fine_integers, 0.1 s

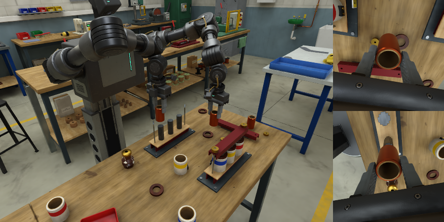R 394 9 224, 0 0 -100, 100 0 0, 42. L 580 200 172, 0 0 -100, -99 15 0, 42. Base. Camera 980 -609 695, -57 65 -49, 76 65 -3
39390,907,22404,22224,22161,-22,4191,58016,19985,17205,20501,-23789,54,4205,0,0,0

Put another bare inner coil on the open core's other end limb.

39301,1000,20299,22245,22178,-11,2828,58072,19912,17258,20508,-23787,59,2812,2,0,3
